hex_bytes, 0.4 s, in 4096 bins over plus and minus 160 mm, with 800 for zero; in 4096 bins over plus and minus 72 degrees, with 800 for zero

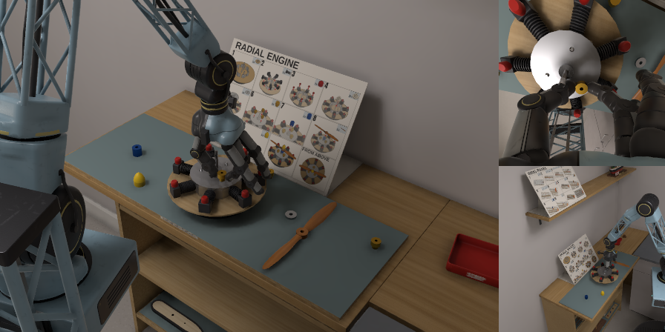R -56 830 1120, 7 100 3, 91 -5 -40, 18, tips 0 -23 175, 30 100 174, 0 18 178, -30 106 172. Base. Camera 1844, 1 59 81, 100 -1 0

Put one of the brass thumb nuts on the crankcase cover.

7FC7F87F88018017E7E298007D580C8007E580780084C8188007BB832800800800
